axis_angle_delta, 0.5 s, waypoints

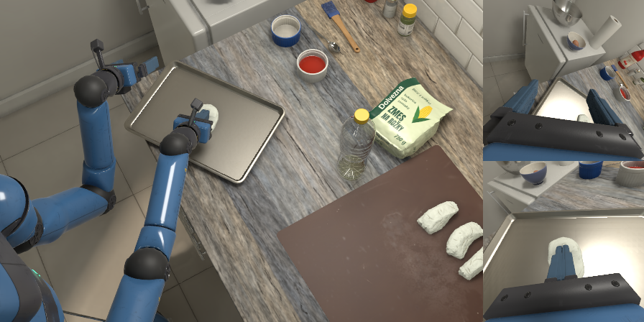R 594 436 32, 57 57 -59, 71 -70 0, 0. L 485 576 185, 62 53 -58, 76 -59 28, 94. Camera 338 -456 1487, 17 43 -88, 88 -47 -7

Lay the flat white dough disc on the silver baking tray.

right position: -0.1 0.0 -0.3; rotation: -0.83 0.56 0.00 0.7; gripper: 3.5
left position: 0.1 0.0 -0.1
